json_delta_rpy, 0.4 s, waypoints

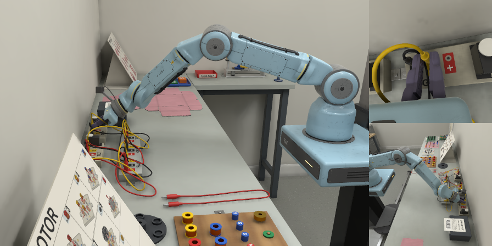R 843 -187 60, 83 0 -55, 0 -100 -1, 11. Base. Camera 711 1104 511, -14 -93 -33, -99 14 2

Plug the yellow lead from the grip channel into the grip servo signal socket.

{"arm": {"position": {"x": 0.4, "y": 0.6, "z": -23.9}, "rotation": {"roll": -0.1, "pitch": -0.2, "yaw": 0.0}, "grip": 0.01}, "base": {"forward": 0.0, "left": 0.1, "turn_left": 0.0}}
